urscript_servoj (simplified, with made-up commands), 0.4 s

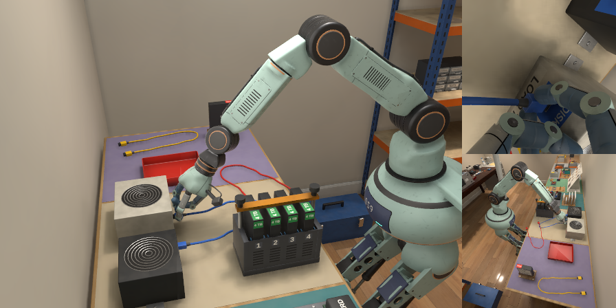R joints 3 38 94 36 8 -38, 650 -16 57, 54 5 -84, 84 1 54, 21, tips 0 29 103, 14 -4 141, -12 -6 139. Torso joints 239. Base. Camera 688 898 757, -18 -85 -49, -98 22 -2
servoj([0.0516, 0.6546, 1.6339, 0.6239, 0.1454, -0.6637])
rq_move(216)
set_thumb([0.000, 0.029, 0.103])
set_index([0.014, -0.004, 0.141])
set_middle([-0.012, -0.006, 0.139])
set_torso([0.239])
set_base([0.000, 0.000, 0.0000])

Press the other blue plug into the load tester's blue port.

servoj([0.0572, 0.6586, 1.6272, 0.6553, 0.1470, -0.6987])
rq_move(243)
set_index([-0.009, -0.005, 0.129])
set_middle([0.009, -0.005, 0.128])
